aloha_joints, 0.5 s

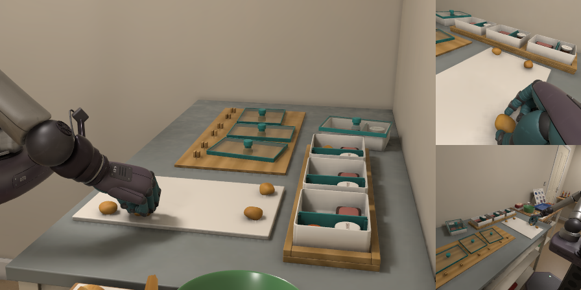R joints 86 46 57 123 31 25 -73, 423 -68 879, -3 50 -86, 97 21 9, 13, tips 15 27 125, 15 68 126, 7 43 74, -10 40 66, -21 39 59. Torso joints 630. Base. Camera 793 -1044 1322, -21 93 -30, 98 22 0
[1.502, 0.806, 0.997, 2.144, 0.547, 0.438, -1.270, 0.14, 0.015, 0.027, 0.125, 0.015, 0.068, 0.126, 0.007, 0.043, 0.074, -0.010, 0.040, 0.066, -0.021, 0.039, 0.059, 0.630, 0.000, 0.000, 0.000]

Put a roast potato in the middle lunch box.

[1.499, 0.815, 0.993, 2.145, 0.544, 0.430, -1.274, 0.00, 0.015, 0.033, 0.124, 0.015, 0.062, 0.125, 0.007, 0.043, 0.069, -0.010, 0.040, 0.061, -0.021, 0.040, 0.054, 0.630, 0.000, 0.000, 0.000]
